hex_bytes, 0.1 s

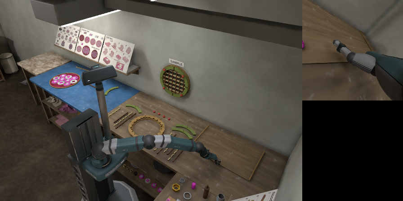R 435 1379 1065, 0 100 0, 100 0 6, 33, tips 107 53 70, 16 98 126, 4 104 125. Base. Camera 1393, -1 59 81, 100 1 0

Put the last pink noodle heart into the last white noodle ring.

7FC7FB7A9800800800A2A80080080083280080A800800800800800800
